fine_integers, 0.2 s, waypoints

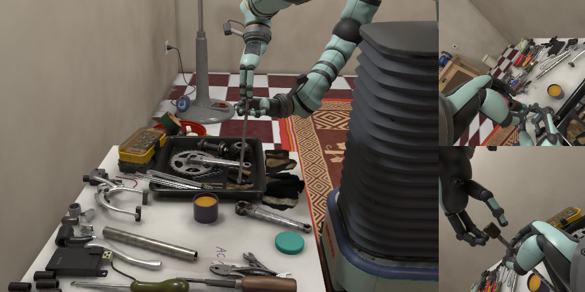R 492 80 604, 37 93 0, 93 -37 0, 0, tips 15 30 90, 16 44 91, 5 38 53. L 486 73 655, -1 1 -100, -10 -99 -1, 37, tips 12 -13 104, 18 -63 105, 4 -63 105. Camera 483 937 969, 7 -88 -46, -100 -8 0
49224,7959,60432,-14859,-10038,-14855,0,1455,2959,8991,1588,4418,9143,541,3751,5254,48600,7344,65549,-31310,1585,87,3703,1237,-1349,10406,1759,-6325,10526,361,-6300,10507

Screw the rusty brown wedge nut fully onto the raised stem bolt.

49234,7980,60458,-14863,-10044,-14854,32,1584,3841,8581,1776,3612,8649,540,3757,5251,48586,7342,65544,-31310,1585,88,3825,1241,-1387,10466,1754,-6475,10509,364,-6458,10492
